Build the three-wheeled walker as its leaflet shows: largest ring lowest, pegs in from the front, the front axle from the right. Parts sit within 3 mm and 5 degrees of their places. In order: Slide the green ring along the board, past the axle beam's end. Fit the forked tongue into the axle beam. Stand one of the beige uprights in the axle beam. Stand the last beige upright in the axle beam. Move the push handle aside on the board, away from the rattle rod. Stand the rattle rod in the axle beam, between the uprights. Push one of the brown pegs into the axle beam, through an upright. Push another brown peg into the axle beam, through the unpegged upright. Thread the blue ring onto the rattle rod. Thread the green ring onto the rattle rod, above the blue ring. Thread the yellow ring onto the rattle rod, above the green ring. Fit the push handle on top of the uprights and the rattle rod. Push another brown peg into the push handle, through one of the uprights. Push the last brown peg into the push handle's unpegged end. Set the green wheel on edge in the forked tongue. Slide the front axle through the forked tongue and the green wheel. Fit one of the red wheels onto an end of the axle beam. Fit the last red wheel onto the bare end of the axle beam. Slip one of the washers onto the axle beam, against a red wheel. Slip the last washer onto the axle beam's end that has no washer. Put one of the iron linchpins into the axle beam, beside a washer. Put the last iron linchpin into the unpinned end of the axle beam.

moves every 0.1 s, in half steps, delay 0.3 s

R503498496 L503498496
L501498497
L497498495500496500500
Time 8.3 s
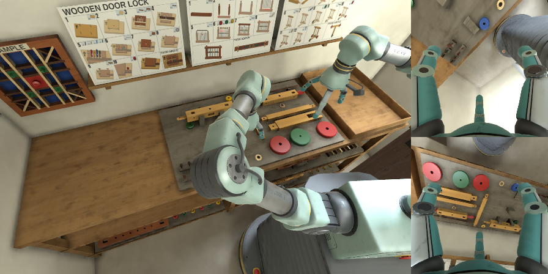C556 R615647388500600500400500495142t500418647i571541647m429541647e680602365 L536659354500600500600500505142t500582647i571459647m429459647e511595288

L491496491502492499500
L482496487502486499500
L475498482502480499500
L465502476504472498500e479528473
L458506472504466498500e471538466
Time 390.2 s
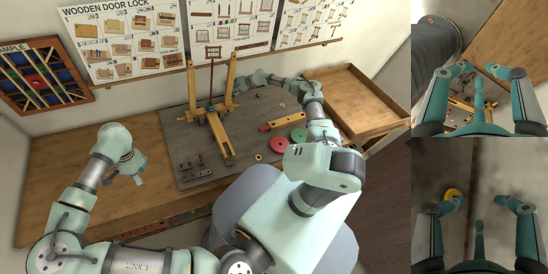C556 R545726491444572541509456589061t500462647i533519647m467519647e618661412 L442680325500600500400500502027t500522646i519489646m481489646e431625256

R499510498
R499510498500502500500
R499510498
R500510496
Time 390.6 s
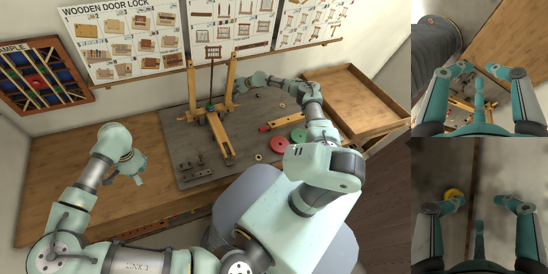C556 R544728491444572542509455589061t500462647i533519647m467519647e618662412 L442680326500600500400500502027t500522646i519489646m481489646e431625256

R500510496
R500510496
R501508497
R501508497
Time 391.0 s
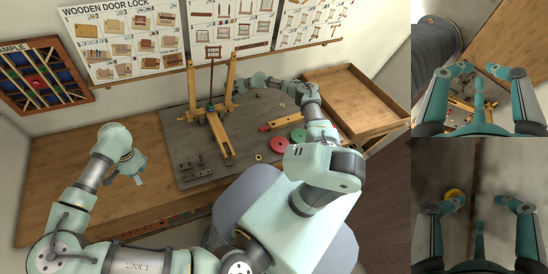C556 R544730491445572542509455589061t500462647i533519647m467519647e617664412 L442680326500600500400500502027t500522646i519489646m481489646e431625256

hold
hold
hold
hold
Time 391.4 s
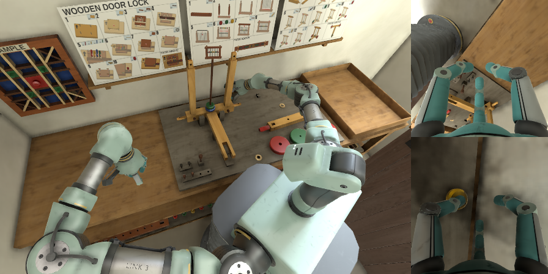C556 R544732491444572542510455589060t500463646i533519647m467519647e616665412 L442680325500600500400500502027t500522646i519489646m481489646e431625256

R504500486t500498501
R510498477500498500500
R523498467t500497501
R535498463t500496501
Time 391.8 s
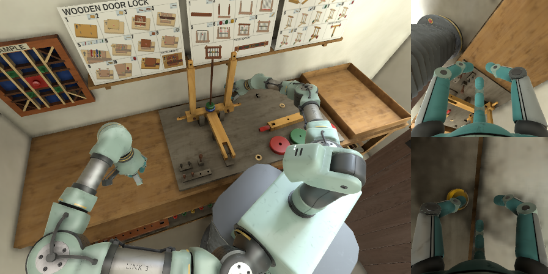C556 R544732491444572542510455589059t500464646i533519647m467519647e616665412 L442680325500600500400500502027t500522646i519489646m481489646e431625256

R546498462t500496501
R552498466t500495500e550482487
R556498466
R557500467
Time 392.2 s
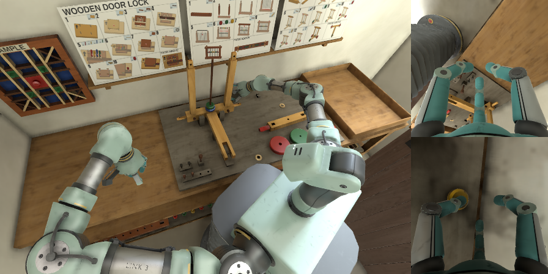C556 R548732486444571542509455589060t500463647i533519647m467519647e624663411 L442680325500600500400500502027t500522646i519489646m481489646e431625256

R557500467
R556500468
R549500472
R538500478
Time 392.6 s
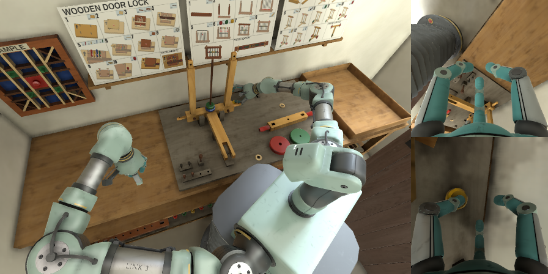C556 R557732482444571542509455589061t500462646i533519647m467519647e632660408 L442680325500600500400500502027t500522646i519489646m481489646e431625256

R526500484t500498501
hold
hold
hold
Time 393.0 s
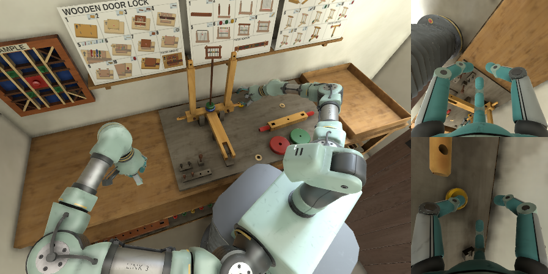C556 R563732478444571542509455589061t500462646i533519647m467519647e639658406 L442679325500600500400500502027t500522646i519489646m481489646e431625256

hold
R500486496
R502470495t500499501i499499500m501499500
R501458493494496494500t500504499i495497499m505497499
R500452491487494489500t500509498i490494498m510494498
R500462487479488482500t500501500i501500500m500500501
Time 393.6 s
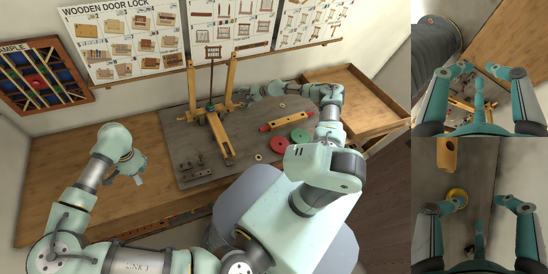C556 R564732478444572541509456589061t500461647i533519647m467519647e640658405 L442680326500600500400500502027t500522646i519489646m481489646e431625256

R500474482472486476500i503502501m497502501
R499484480471482470500i505503501
R499486480471480466500
R499490480473480462500
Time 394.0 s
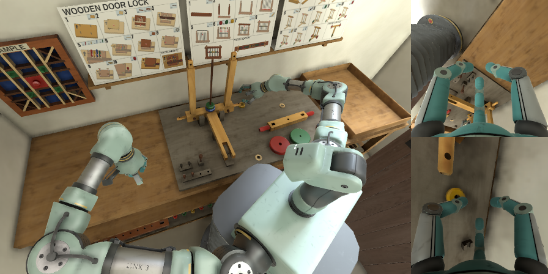C556 R564726477447578534503462592051t500465646i529516646m471517646e638655406 L443679325500600500400500502027t500522646i519489646m481489646e431625256

R499492480477482460500
R497496477482482457500e420482529
R496498475484484457500
R492502472487484455500
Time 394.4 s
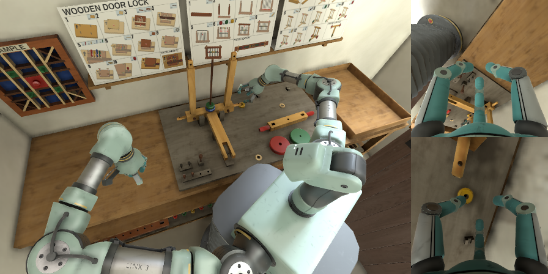C556 R565725473460590516487478597057t500463647i532518647m468518647e629653410 L442680326500600500400500502027t500522646i519489646m481489646e431625256

R492506472489486454500
R492508472491488457500
R492508477493490465500
R495504482497494477500
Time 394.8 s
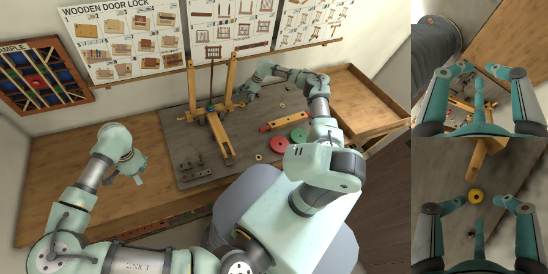C556 R564725469482598504475491596058t500463647i532519647m468518647e618650414 L442680326500600500400500502027t500522646i519489646m481489646e431625256

hold
hold
hold
hold
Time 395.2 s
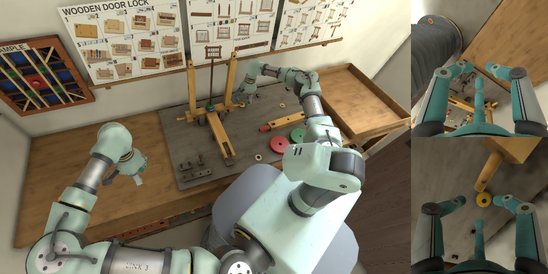C556 R564727466500600500469500595058t500463647i532519647m468518647e610650415 L442680326500600500400500502027t500522646i519489646m481489646e431625256

hold
R498514496
R498532496499502503500
R498550496
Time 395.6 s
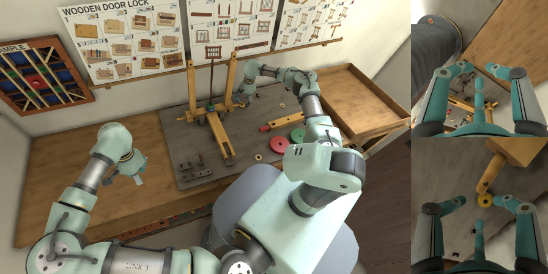C556 R564727466501600500468500595058t500463647i532519647m468518647e610650415 L442679325500600500400500502027t500522646i519489646m481489646e431625256

R499556498
R499550498
R499538498
R501520497
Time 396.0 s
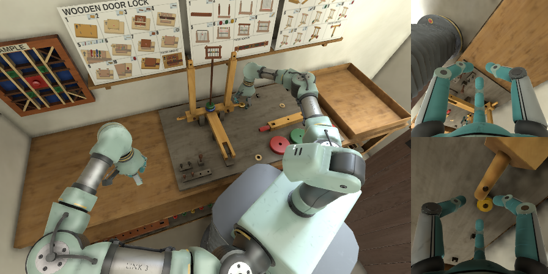C556 R563734466500600500469500595058t500463647i532519647m468518647e608654415 L442680325500600500400500502027t500522646i519489646m481489646e431625256

hold
R501500497
Rt500505500i496498500m504498500
Rt500513500i490494500m510494500
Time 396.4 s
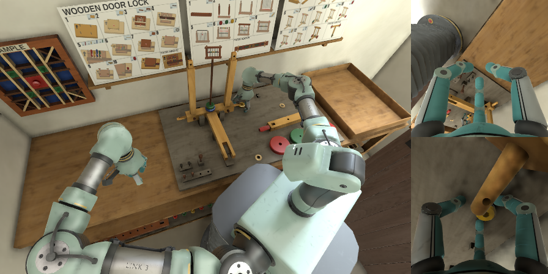C556 R563739466500600500469500595058t500463647i532519647m468518647e607656415 L442680326500600500400500502027t500522646i519489646m481489646e431625256

Rt500513500i490494500m511494500
Rt500506500i494497500m505497500
Rt500501499i497499499m503498499
Rt500503498i492497497m508496497
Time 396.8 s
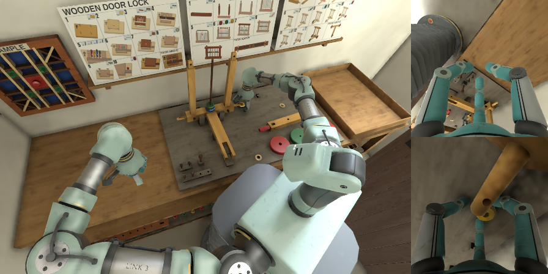C556 R563739466500600500469500595041t500474647i526515647m474515647e607657415 L442679325500600500400500502027t500522646i519489646m481489646e431625256

Rt500507496i488494494m513493494
Rt500507497i487494495m514493495
Rm513495495
hold
hold
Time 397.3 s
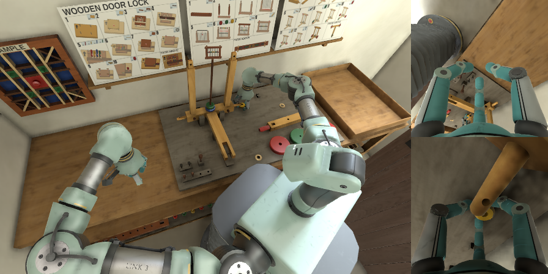C556 R563739466500600500469500595034t500480644i525511646m475511646e607657415 L442680325500600500400500502027t500522646i519489646m481489646e431625256

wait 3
R501484497
R503470496
R503444496
R505424493501502502500
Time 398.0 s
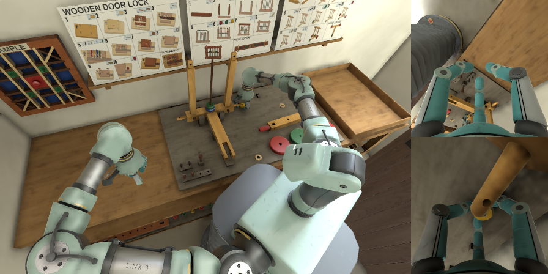C556 R563739466500600500469500595033t500482644i526511646m475510646e607657415 L442680325500600500400500502027t500522646i519489646m481489646e431625256

R511402483504504507500e545446499
R515392469507508510500
R508406439m513498496
R494434411
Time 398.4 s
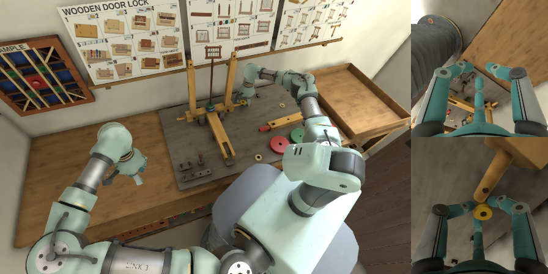C556 R564729466499600501470499595033t500482644i526511646m475510646e611651415 L442680326500600500400500502027t500522646i519489646m481489646e431625256

R481464388499500498500
R472480379495496496500
R475488384494494492500
R478488398492492493500
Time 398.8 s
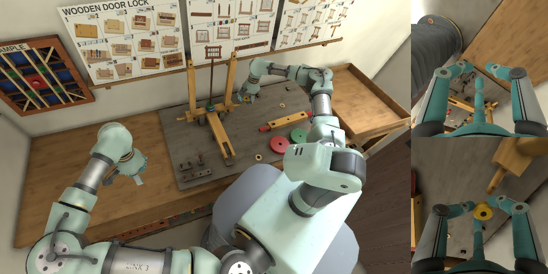C556 R564717454496600504473495596032t500482644i526510646m475510646e623644412 L443679325500600500400500502027t500522646i519489646m481489646e431625256

R486490431
R494492463
Ri487497496
hold
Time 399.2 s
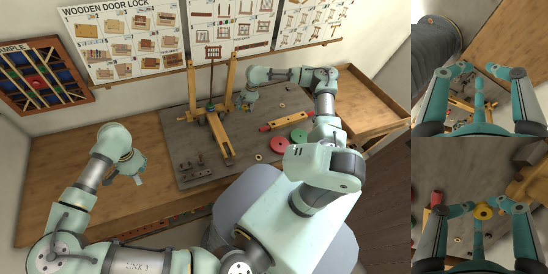C556 R560716438499600501469499595032t500482644i526510646m475510646e625642412 L442680325500600500400500502027t500522646i519489646m481489646e431625256

hold
R501496497
R501488497e492488502 L501488497e500494504
R501472497e492474502 L501474497e500478504
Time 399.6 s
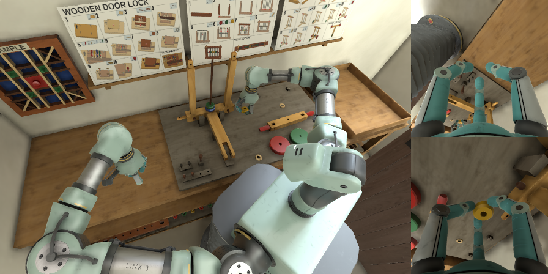C556 R560716436499600500469500595032t500482644i525510646m475510646e625642412 L442680326500600500400500502027t500522646i519489646m481489646e431625256

R501452497e492458502 L501454497e500460504
R501434497e494444501 L501436497e501444506
R501432497e494440501 L501432497e500440504
R501432497e492438502 L501432497e500438504
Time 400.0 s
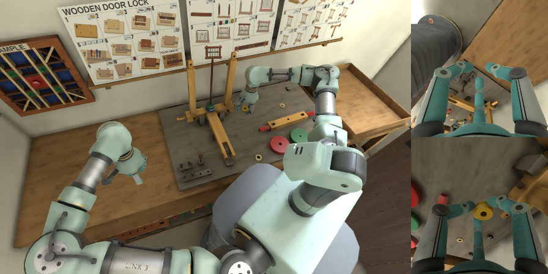C556 R560712436500600499469500595032t500482644i525510646m475510646e625639412 L442676326500600500400500502027t500522646i519489646m481489646e431622256

R501436497e492440502 L501438497e500442504
R501442497e492444502 L501442497e500446504
R501446497e492450502 L501448497e498452505
R501452497e490450503 L501452497e498454505
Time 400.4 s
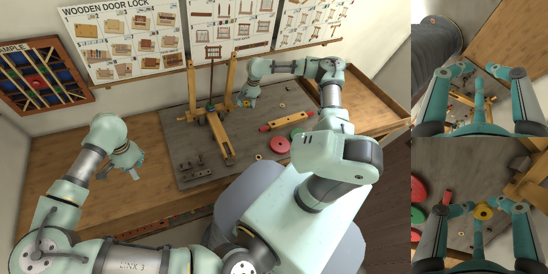C556 R560702436499600500469500595032t500482644i525510646m475510646e625629412 L442666326500600500400500502027t500522646i519489646m481489646e431612256

R501462497e490458503 L501462497e498462505
Ri487498496
hold
hold
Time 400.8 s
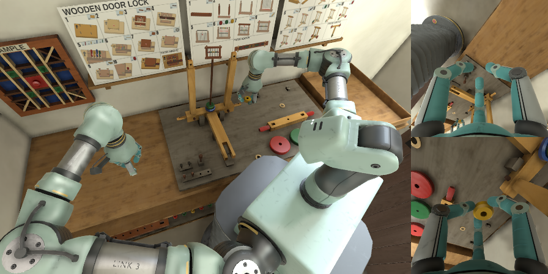C556 R560694436499600499469500595032t500482644i525510646m475510646e625620412 L442658326500600500400500502027t500522646i519489646m481489646e431604256

hold
hold
hold
R492474497502498499500
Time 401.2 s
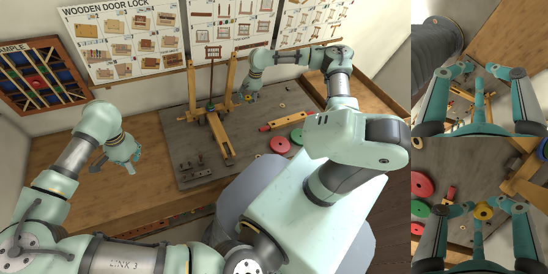C556 R560693436500600499469500595032t500482644i525511646m475510646e625619412 L442657326500600500400500502027t500522646i519489646m481489646e431603256

R484450499506496499500
R469414501508492498500
R459390499511490499500m513499496
R448372496511486499500
R443366491511484499500
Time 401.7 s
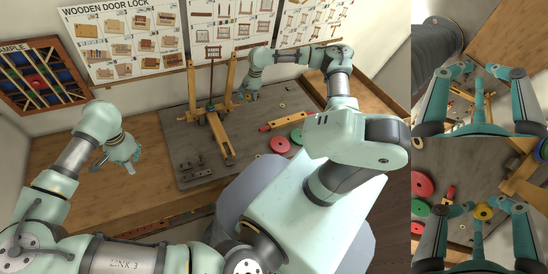C556 R559689437500600501468499595032t500482644i525511646m475510646e624616412 L442657326500600500400500502027t500522646i519489646m481489646e431603256

R439366487510482497500m513498496
R436368486508482498500
R433370484505480497500
R429372485504478498500i486498496
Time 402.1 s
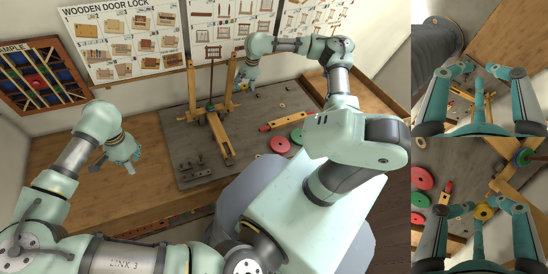C556 R551670437500600507461494592032t500482644i526511646m475511646e618607412 L442657326500600500400500502027t500522646i519489646m481489646e431603256

R423376491504474498500
R418384503502470499500
R411402524498464501500
R412422547495460503500i486498495
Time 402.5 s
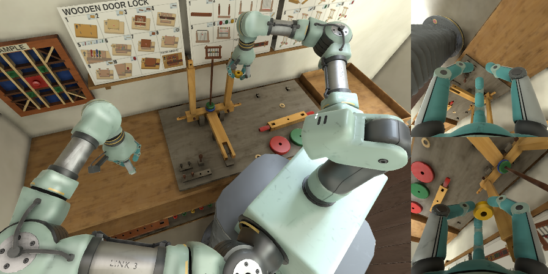C556 R540650435500600510450492586032t500482643i526511646m475511646e606595411 L442657326500600500400500502027t500522646i519489646m481489646e431603256

R424456565493462504500
R440482570492466506500
R464500553496478505500
hold
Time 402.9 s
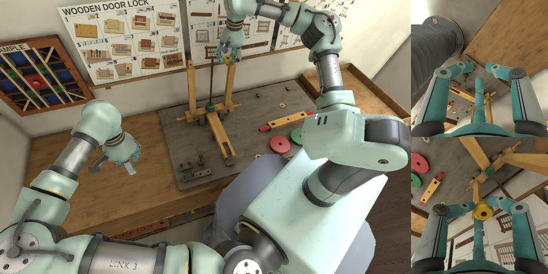C556 R525635439498600508435492575032t500482643i525511646m475511646e589590409 L442657325500600500400500502027t500522646i519489646m481489646e431603256

R500500509
L504496495
hold
hold
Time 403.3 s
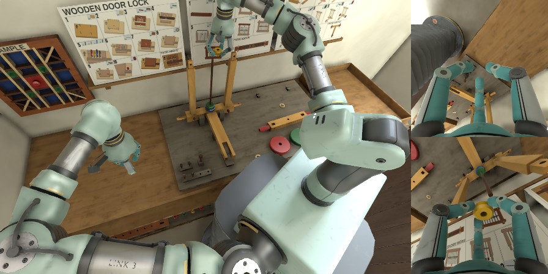C556 R519634448495600505426493567032t500482643i525511646m475511646e581593408 L442657326500600500400500502027t500522646i519489646m481489646e431602256

hold
hold
R504500498
hold
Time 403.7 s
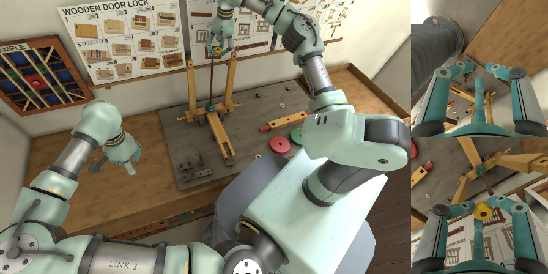C556 R519634448495600505426493567032t500482643i525511646m475511646e581593408 L442657325500600500400500502027t500522646i519489646m481489646e431603255

hold
hold
hold
hold
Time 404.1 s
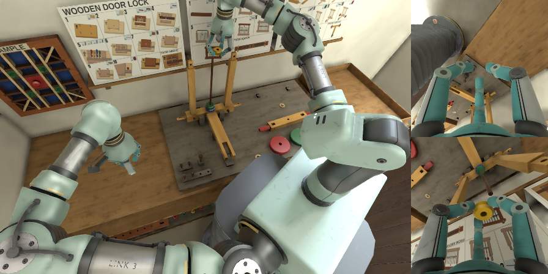C556 R519634448495600505426493567032t500482643i525511646m475511646e581593408 L442657325500600500400500502027t500522646i519489646m481489646e431603255

R492498489
R483498480
R476496472497500499500
R475496470t500501500
R479496473
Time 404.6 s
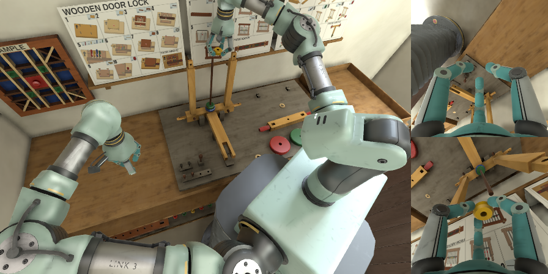C556 R519634447495600505426493567032t500482644i525511646m475511646e581593408 L442657325500600500400500502027t500522646i519489646m481489646e431603255

R484496479
R490496485
hold
hold
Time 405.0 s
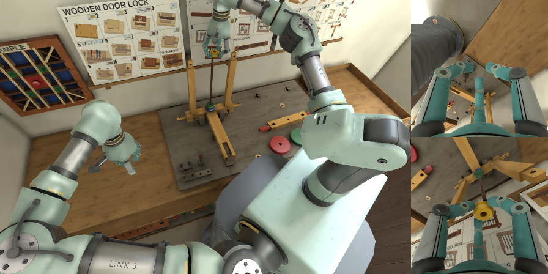C556 R514634443496600504426494567032t500482644i525511646m475511646e578592407 L442657325500600500400500502027t500522646i519489646m481489646e431603255

Ri486499496
R504498498
hold
Ri486498495
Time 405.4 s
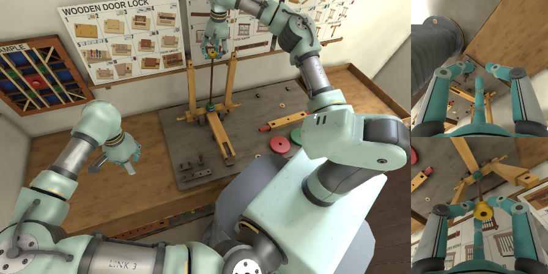C556 R513634442496600504426494567032t500482644i525511646m475511646e577592407 L442657325500600500400500502027t500522646i519489646m481489646e431603255

hold
R505498497
hold
hold
hold
